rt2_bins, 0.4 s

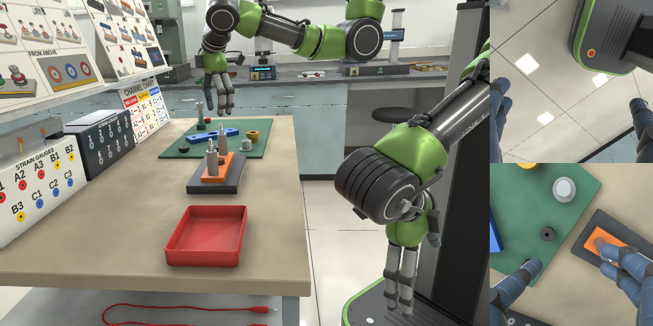R 475 -423 946, 0 1 -100, 6 100 1, 63, tips 0 -41 146, 12 40 147, -12 39 147. L 418 115 741, -30 7 -95, -94 -19 28, 126, tips 0 75 145, 12 -74 147, -12 -74 147. Base. Camera 884 341 1114, -50 -79 -36, -83 55 -5

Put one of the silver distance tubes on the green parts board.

0 140 159 123 126 128 128 127 128 128 128 128 128 128 128 128 128 128 128 128 128 128 128 0 128 128 128 128 128 128 128 128 128 128 128 128
